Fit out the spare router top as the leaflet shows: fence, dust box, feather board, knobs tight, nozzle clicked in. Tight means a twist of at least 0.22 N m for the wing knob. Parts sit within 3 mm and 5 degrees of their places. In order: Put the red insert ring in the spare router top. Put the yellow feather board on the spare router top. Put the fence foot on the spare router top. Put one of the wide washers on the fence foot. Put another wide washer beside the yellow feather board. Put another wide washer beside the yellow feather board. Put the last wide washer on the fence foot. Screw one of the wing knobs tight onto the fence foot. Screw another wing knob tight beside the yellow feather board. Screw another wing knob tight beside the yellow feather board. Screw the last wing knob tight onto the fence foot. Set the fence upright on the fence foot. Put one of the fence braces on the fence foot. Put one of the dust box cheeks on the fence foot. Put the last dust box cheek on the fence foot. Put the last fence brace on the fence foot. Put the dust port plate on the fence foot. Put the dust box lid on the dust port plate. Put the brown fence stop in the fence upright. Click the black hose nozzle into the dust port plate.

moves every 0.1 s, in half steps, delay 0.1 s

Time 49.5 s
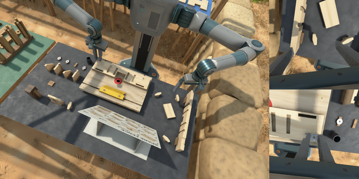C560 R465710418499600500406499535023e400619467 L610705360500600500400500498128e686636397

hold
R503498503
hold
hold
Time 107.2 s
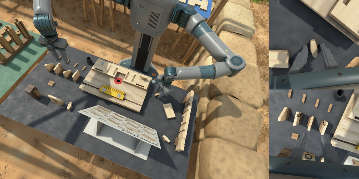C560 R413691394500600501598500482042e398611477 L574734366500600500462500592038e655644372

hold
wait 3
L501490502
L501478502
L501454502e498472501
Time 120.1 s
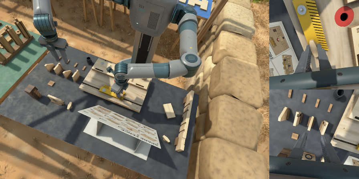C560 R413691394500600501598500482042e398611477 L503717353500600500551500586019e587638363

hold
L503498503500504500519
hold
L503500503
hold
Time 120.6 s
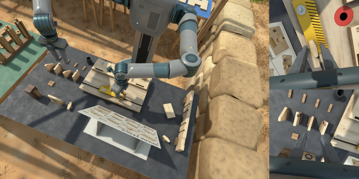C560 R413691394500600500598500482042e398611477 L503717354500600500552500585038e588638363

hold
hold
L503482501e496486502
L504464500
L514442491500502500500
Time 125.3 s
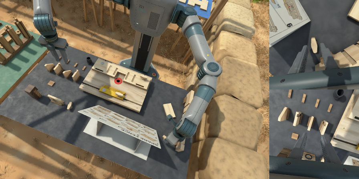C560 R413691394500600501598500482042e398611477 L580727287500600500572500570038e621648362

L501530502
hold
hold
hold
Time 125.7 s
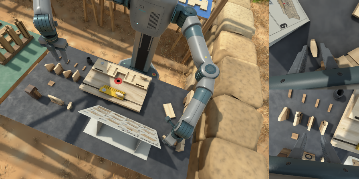C560 R413691394500600501598500482042e398611477 L580734287500600500572500570038e620652362

L501500502498500501462
hold
L502498504
hold
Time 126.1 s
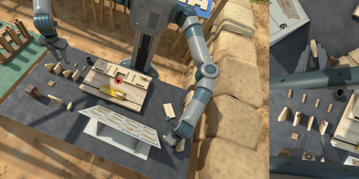C560 R413690394500600501598500482042e398611477 L580734287500600500572500570019e620652362

hold
hold
L502486504
L503470503
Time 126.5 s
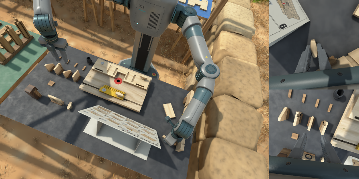C560 R413691394500600501598500482042e398611477 L580734287500600500572500570019e621652362

L512442508
Re501502493 L522422514e525454502
L522410525
L514408535503496501500
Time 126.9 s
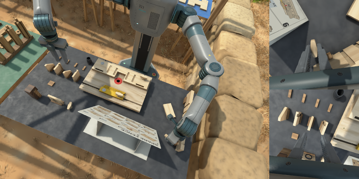C560 R413691394500600501598500482042e398611477 L582726288500600499572501570019e624648362

L480424551503488501500
L442442564502480499500
L402460578502474499500
L377470587500470500500
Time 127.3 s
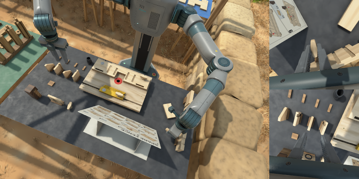C560 R413690394500600501598500482042e398611477 L578714296500600499567500575019e631640364

L363478594501466502500
L359480596501466502500
L358480598501466502500e428484487
L358482598503466501500e418480489
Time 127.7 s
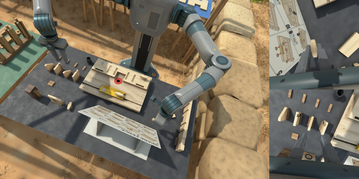C560 R413691394500600501598500482042e398611477 L557711310500600499552501585019e626637363

L357482596501466502500
L359482596501464502500
L359480596500464500500
L359482596500466500500
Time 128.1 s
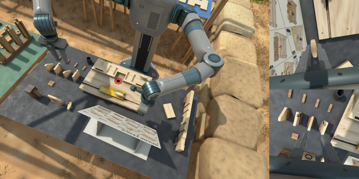C560 R413691394500600501598500482042e398611477 L534708326500600499535500594019e613633361

L357482596500466500500
L357482596501466502500
L359482596501466502500
L359482596501466502500
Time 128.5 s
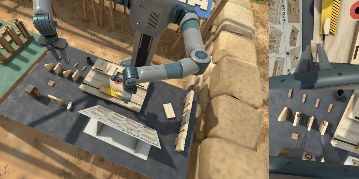C560 R413691394500600501598500482042e398611477 L511705341500600500516500599019e596631362

L359482596501466502500
L363484594501466502500e367488537
L375496586498468501500
L395512573498474501500
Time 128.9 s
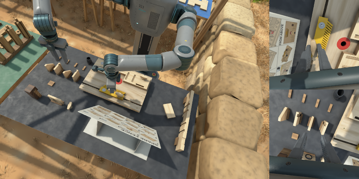C560 R413691394500600501598500482042e398611477 L489703356500600500498500600019e575629366

L430534550498482501500
L464546527
L487538510
L499522503
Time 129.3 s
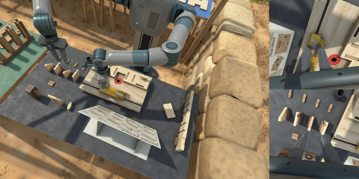C560 R413691394500600500598500482042e398611477 L477708363501600500488500599019e562631371

hold
hold
hold
hold
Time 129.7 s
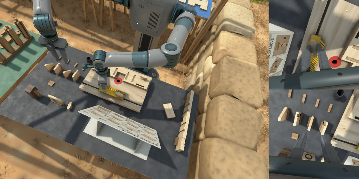C560 R413691394500600501598500482042e398611477 L477710364500600500488500599019e562632371

hold
hold
hold
L504498500
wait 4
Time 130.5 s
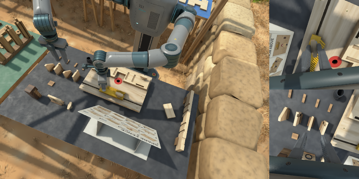C560 R413691394500600501598500482042e398611477 L477710363500600500488500599019e562632371

L504512500
L504524500
L504528500
L504522500
L503516501
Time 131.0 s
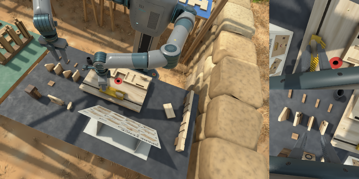C560 R413691394500600501598500482042e398611477 L478713363500600500488500599019e562634371

L503514501
hold
hold
hold
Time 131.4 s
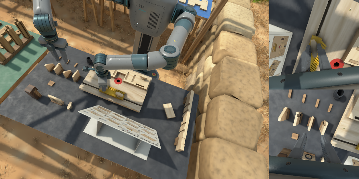C560 R413691394500600500598500482042e398611477 L477716363500600500488500599019e562636371

hold
L504500500500548500500
L504502500500594500500
L504502500500632500500
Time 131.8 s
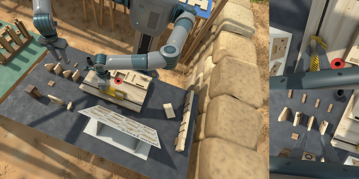C560 R413691394500600500598500482042e398611477 L477716363500600500499500600019e562636371

L504502500500646500500
L504502500500652500500
L504502500500652500533
L504502500500622500500
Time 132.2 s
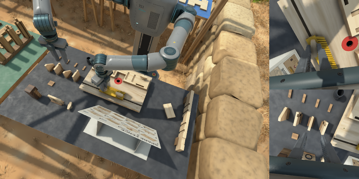C560 R413691394500600501598500482042e398611477 L477716363500600500570500572019e562638370

L503500501500576500500
hold
L502496504
L504496529500496500500
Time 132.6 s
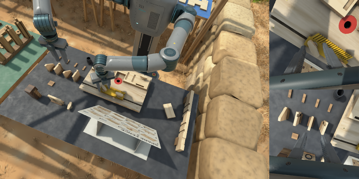C560 R413691394500600501598500482042e398611477 L478716363500600500593500536052e562639370

L507498563500484500500
L524498577500474500500
L547498569500470500500
L568498533500468500500
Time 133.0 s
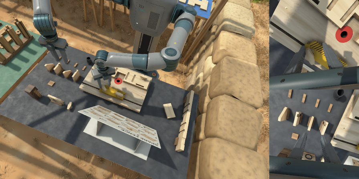C560 R413691394500600501598500482042e398611477 L479716371500600499590500544053e563638370

L579498490500468500500
L566500452502468499500e560496481
L541500426502466499500
L498500428502466499500
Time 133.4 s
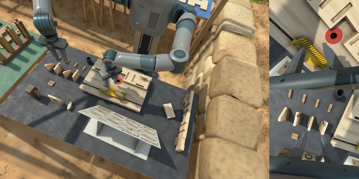C560 R413690394500600500598500482042e398611477 L489716370500600499581501559052e573637366

L458498447500468500500
L429498484500468500500
L412498525498468501500
L425498561498468501500
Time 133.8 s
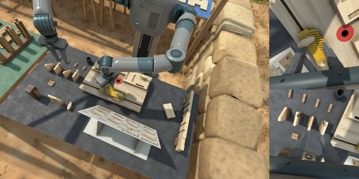C560 R413691394500600501598500482042e398611477 L483717362500600501569499572052e569638368

L449498585498468501500
L494498582498468501500
L535498566499468503500
L569500530501468502500
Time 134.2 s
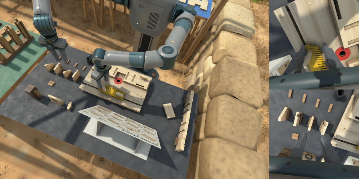C560 R412691394500600501598500482042e398611477 L475717372500600500557500582052e560637372

L584498492503468501500
L573498458502468499500
L544498433502468499500
L496498434500468500500
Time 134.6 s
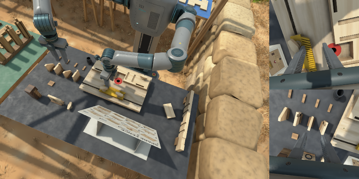C560 R413690394500600500598500482042e398611477 L487717373499600500540500592052e570636367

L453500445499468498500
L418498476499468498500
L403498509500468500500
L416498543498468501500
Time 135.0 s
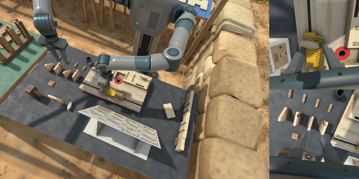C560 R413691394500600501598500482042e398611477 L480717365501600501523499597052e566637369

L446498569498468501500
L494498573498468501500
L539498566499468503500e531484486
L573498535499468503500
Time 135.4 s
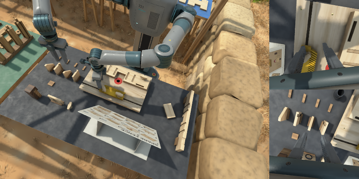C560 R412691394500600501598500482042e398611477 L471717373501600500507500600052e555637374

L589498501501468502500
L573500467502468499500
L540500440502468499500
L492500429501468497500
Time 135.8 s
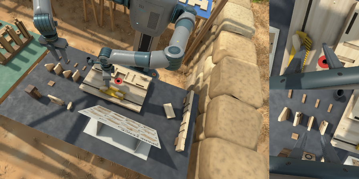C560 R413690394500600500598500482042e398611477 L483717374499600500488500599052e566635369

L447500432500466500500
L415498460500468500500
L404498492498468501500
L423498529498468501500
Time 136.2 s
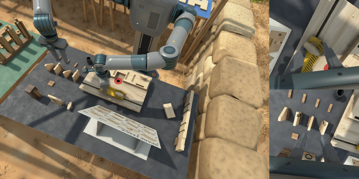C560 R413691394500600501598500482042e398611477 L475717364500600501470499595052e561637371

L454498558498468501500
L500498572498468501500
L542498571498468501500
L571498544500468500500
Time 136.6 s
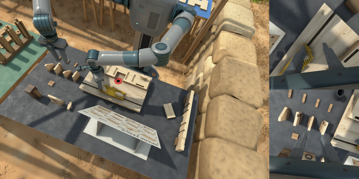C560 R413691394500600501598500482042e398611477 L468717372500600500453500588052e552637376

L582498511500468500500
L565498470502468499500
L534498436502468499500
L491498418502468499500
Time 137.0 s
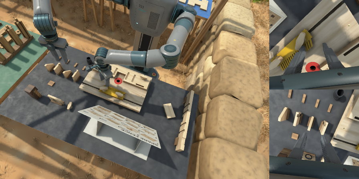C560 R413690394500600500598500482042e398611477 L478717373500600500439500579052e562634371

L455498417500468500500
L464498446498476501500
L501498484498486501500
L529498506
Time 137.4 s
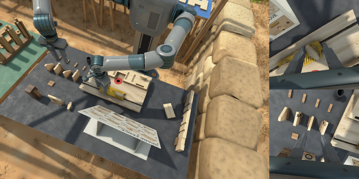C560 R412691394500600501598500482042e398611477 L474718362500600501427500568052e558637373

hold
hold
hold
hold
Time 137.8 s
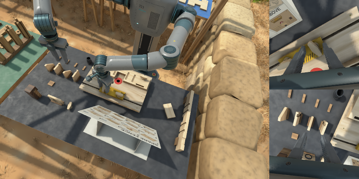C560 R413690394500600500598500482042e398611477 L478717363500600500426500567052e562636371

hold
L503498503500500500460
L503496503500500500460
L503498503500500500460
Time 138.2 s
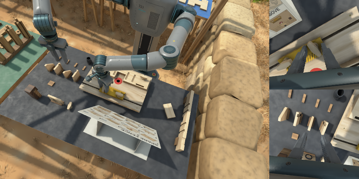C560 R413691394500600501598500482042e398611477 L477718363500600500426500567029e562636371

L504498500500500500490
L504498500500500500490
L504498500500532500490
L504498500500578500500
L504498500500618500500
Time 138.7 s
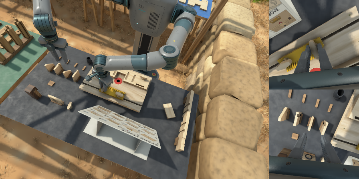C560 R413691394500600500598500482042e398611477 L477718363500600500428500569021e561636371

L504498500500640500500e498510501
L504498500500634500500
L504498500500610500500
L504496500500586500500
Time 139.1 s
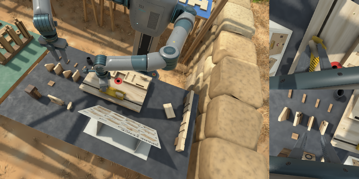C560 R413691394500600500598500482042e398611477 L477718363500600500487500599021e562637371

L504496500500572500500
L504496500500566500500
L504496500500566500500
L504496500500554500500
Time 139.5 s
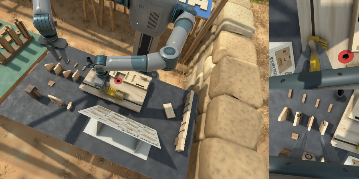C560 R413691394500600501598500482042e398611477 L477718363500600500531500595021e562638371

L504496500500536500500
hold
hold
hold
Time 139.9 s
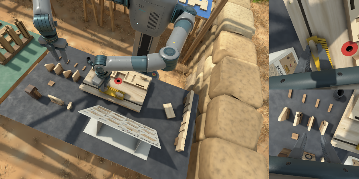C560 R413691394500600501598500482042e398611477 L477718363500600500551500586021e562638370

hold
L504496500500504500519
hold
hold
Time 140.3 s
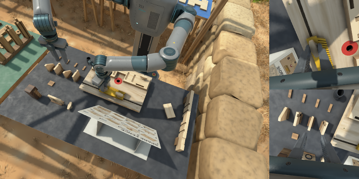C560 R413691394500600501598500482042e398611477 L477718363500600500552500585036e562638370

hold
hold
hold
hold
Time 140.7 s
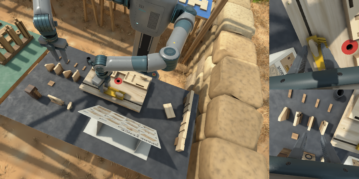C560 R413691394500600501598500482042e398611477 L478717363500600500553500585040e562638370

R505502491500502500494 L503484503
R507508477 L505466502500498500500
R513520452 L514442498498492501500
R519532427 L532428492500482500500
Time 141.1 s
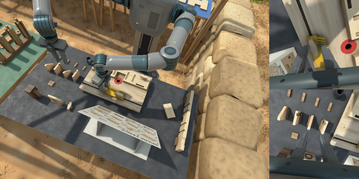C560 R413691392500600501598500481036e398611476 L478715363500600500553500585040e562637370

R526546398 L569430482500460500500
R529554377498498501500 L604442472500438500500
R532560364e572542364 L635454462500420500500
R534564359 L649462460500412500500e639464471
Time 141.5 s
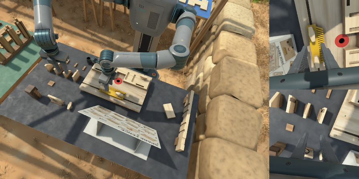C560 R416699376501600501598500481036e404615461 L488705360500600499532501595040e571631368

R535564356 L655464459502408499500e642466479
R533564357 L653466460502408499500e639468487
R530562369 L645468462502412499500
R527558382 L635472464502418499500
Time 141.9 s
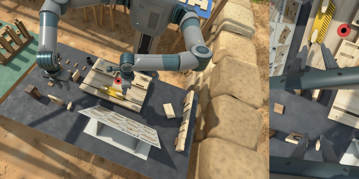C560 R421709353501600501598499482036e417623439 L512699352500600499483501599040e594624363

R522558404 L632472466502420499500
R516562435 L638472465502418499500
R511556466 L639470462501416497500
R505538487 L632472466501420497500e609484521
